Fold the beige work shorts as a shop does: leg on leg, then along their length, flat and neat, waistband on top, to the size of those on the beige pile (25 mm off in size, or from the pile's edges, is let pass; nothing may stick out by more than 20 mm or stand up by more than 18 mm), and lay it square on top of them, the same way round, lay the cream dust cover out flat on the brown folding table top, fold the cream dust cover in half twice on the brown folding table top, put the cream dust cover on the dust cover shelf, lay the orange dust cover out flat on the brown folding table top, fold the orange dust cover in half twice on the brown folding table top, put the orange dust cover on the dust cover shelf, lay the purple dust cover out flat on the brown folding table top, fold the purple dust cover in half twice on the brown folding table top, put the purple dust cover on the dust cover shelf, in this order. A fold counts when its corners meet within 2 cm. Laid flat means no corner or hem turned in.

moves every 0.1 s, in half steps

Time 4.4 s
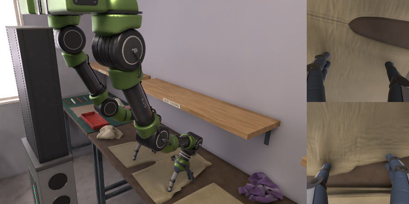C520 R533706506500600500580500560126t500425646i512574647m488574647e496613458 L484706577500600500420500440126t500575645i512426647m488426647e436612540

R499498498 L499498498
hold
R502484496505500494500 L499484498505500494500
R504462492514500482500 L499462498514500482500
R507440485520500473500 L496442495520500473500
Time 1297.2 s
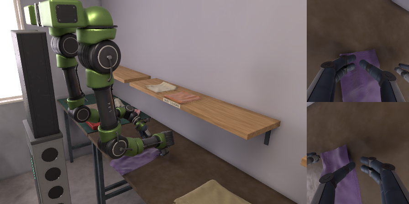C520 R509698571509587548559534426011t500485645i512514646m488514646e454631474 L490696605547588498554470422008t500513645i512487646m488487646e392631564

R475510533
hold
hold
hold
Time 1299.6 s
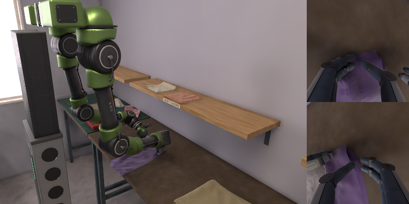C520 R506699576509587548559534427012t500485645i512514646m488514646e455631476 L492706606547588498554469422011t500515646i512486647m488487646e396630568

L479500515m500498501
L479500515
L481500514m500497501
L485500511
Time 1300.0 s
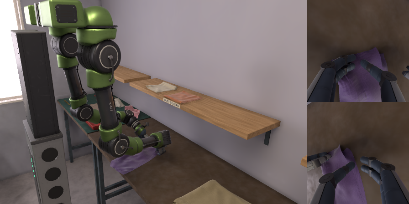C520 R506699576509587548559534427012t500485645i512514646m488514646e455631476 L489706609547588498554469422011t500515646i512486647m488487646e395631568

hold
hold
Lm500496501
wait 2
R498496514 L497492500m500495502
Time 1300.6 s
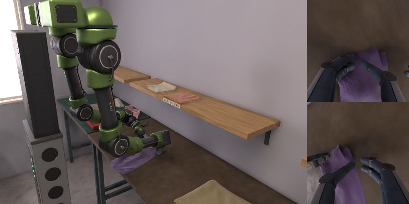C520 R506699576509587548559534427012t500485645i512514646m488514646e455631476 L488706609547588498554469422011t500515646i512486647m488487646e395631568

R497496527499500498500 L496484501
R497494540 L494478502
R496494545 L495474504m500499500
R494494546499500498500 L495472504m500502499
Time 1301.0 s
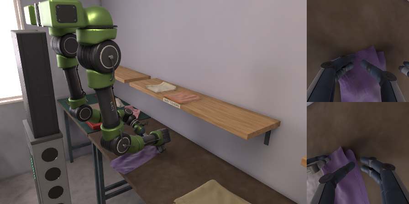C520 R506699581510587547559533426012t500485645i512514646m488514646e457630479 L488704610547588498554470422013t500515646i512486647m488483648e394631567

R495492548498500497500 L495472504m500503499
R494492546 L492474503
R494494546 L489476505
R488504545497500500500 L476486515
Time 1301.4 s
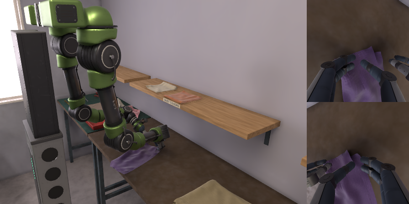C520 R505698588511588546559532426012t500485645i512514646m488514646e459629484 L487700611547588498554470422012t500515646i512486647m488485647e393631566

R484514543 L464496526
R485520531 L466510525
R490524517 L477520516
R495526506 L489526505
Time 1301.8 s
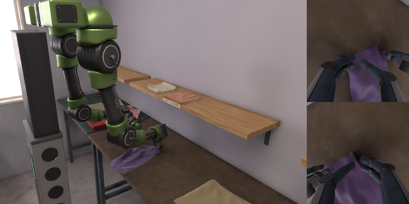C520 R503701594511588545559531426012t500485645i512514646m488514646e462628488 L482700614547588498554469422012t500515646i512486647m488486647e392631567

R498526501 L496526501
R500524500 L499528498
R500522497 L499526498
R504518495
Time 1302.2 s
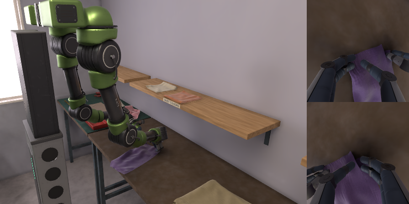C520 R503705595511588545559531426012t500485645i512514646m488514646e463627490 L482705615547588498554469422012t500515646i512486647m488486647e393631568

R509510491 L499510498
R512502489 L499502498
R512500486
R514500485
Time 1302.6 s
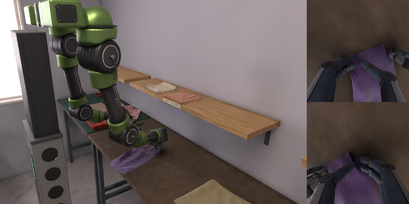C520 R505706593511588545559531426012t500485645i512514646m488514646e463627490 L482706615547588498554470422011t500515646i512486647m488486647e394631568

R514500485
R514500485
R514498485
R514498485 Lm500499500
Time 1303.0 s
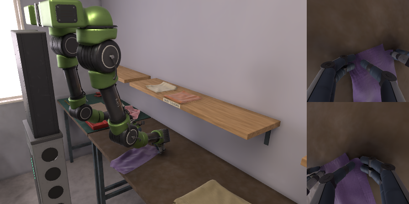C520 R507706591511588545559531426012t500485645i512514646m488513646e464627490 L482706615547588498554470422011t500515646i512486647m488486647e394631568

R514500485m500502501
R514500485
R512500486
R509500489
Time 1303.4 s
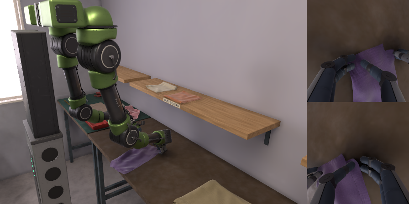C520 R509706589511588545559531426012t500485645i512514646m488513646e464627489 L482706615547588498554470422011t500515646i512486647m488486646e394631568

Rm500503501
hold
Lm500499501
hold
R499498498m500504501
Rm500504502 L500498497
R494490499 L499486496
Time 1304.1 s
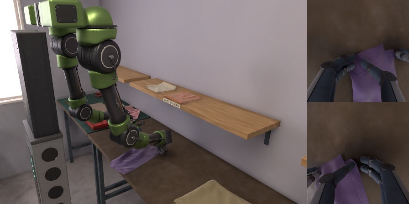C520 R510706589511588545559531426012t500485645i512514646m488513646e464627489 L482706615547588498554470422011t500515646i512486647m488486647e394631568

R490482500m500504502 L501472494
R484474502 L500458493
R482470503m500499499 L500452490
R482468503 L500450490
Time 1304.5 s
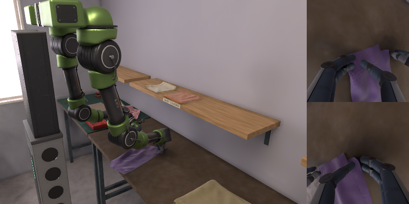C520 R508703589511588545559531426013t500485645i512514646m488516648e463628487 L482701614547588498554470422012t500515646i512486647m488485647e392631566

R481470504m500498499 L501450487m500500499
R471482508 L498446474
R463496514 L496446456
R468510513 L495456459
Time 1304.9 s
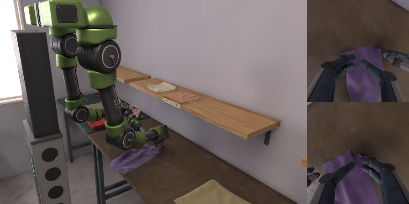C520 R505700590511588545559531426013t500485645i512514646m488515647e460629486 L482693611547589498554470422012t500515646i512486647m488486646e389631563

R479516508 L497474472
R490522503
R497522500
R500524500
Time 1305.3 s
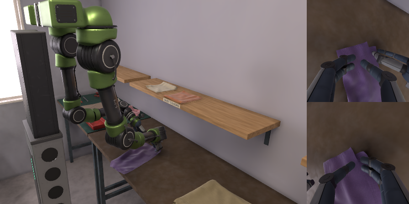C520 R502703592511588545559531426012t500485645i512514646m488514647e460628487 L482690607547588498554470422012t500515646i512486647m488486646e387631561

R500522497
R503516490 L498498497
R507510483
R511504477
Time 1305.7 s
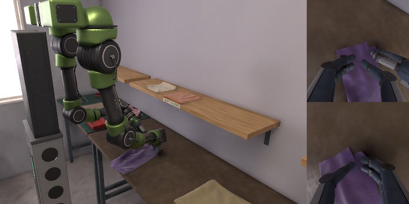C520 R503706591511588545559531426012t500485645i512514646m488513646e461628487 L482690607547588498554470422012t500515646i512486647m488486646e387631560

R511502475
R511500475
R514500475m500503501
R514500475m500504501
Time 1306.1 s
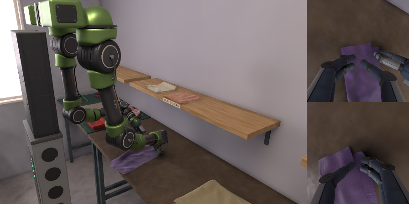C520 R505707587511588545559531426011t500485645i512514646m488511646e461629485 L482690607547588498554469422012t500515646i512486647m488486646e387631560

R514500475
R514500475m500505501
R514500475m500505502
R512500476
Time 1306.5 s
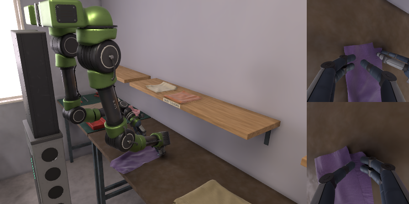C520 R507707584511588545559531426011t500485645i512514646m488512646e460629484 L482690607547588498554469422012t500515646i512486647m488486646e387631560

R514500475m500506502
R514500475
R513500473
R513500473m500507502
